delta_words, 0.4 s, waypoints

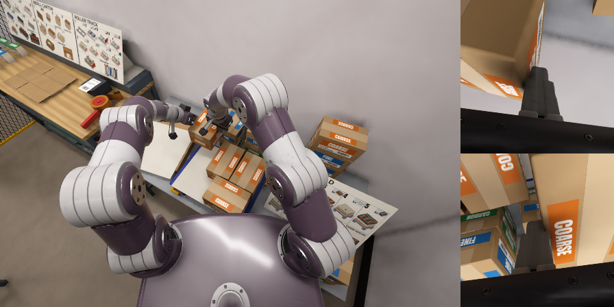R -37 646 529, 5 96 27, -88 -9 47, 0. L -155 648 591, 44 74 51, -82 10 57, 0. Base. Head 0 58. Camera 943, 0 85 53, 100 0 0

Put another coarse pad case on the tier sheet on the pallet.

R left 50 down 10 near 50 tipnear 1 L left 40 down 20 near 50 tipnear 2 cw 1 tipright 1 B500500501 E499500
